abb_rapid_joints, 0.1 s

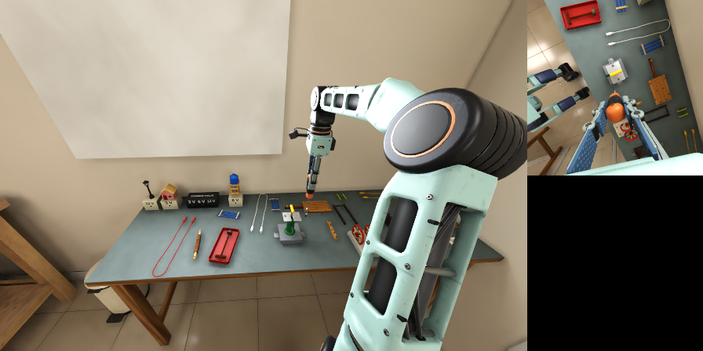R joints 51 25 49 78 -19 84 -78, 511 -153 317, 1 0 -100, 96 -26 1, 32. Torso joints 306. Base. Camera 9 119 666, 84 -16 -51, -18 -98 0
MoveAbsJ [51.4,25.3,48.9,78.3,-18.7,84.4,-78.3], vmax, fine, tool0;
g_MoveTo 32.2;
Set_torso [306.2];
Set_base [0.0,0.0,0.0];

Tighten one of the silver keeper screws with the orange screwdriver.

MoveAbsJ [51.8,27.7,53.5,75.7,-21.9,86.6,-100.7], vmax, fine, tool0;
g_MoveTo 0.3;
Set_base [0.0,-0.2,0.0];
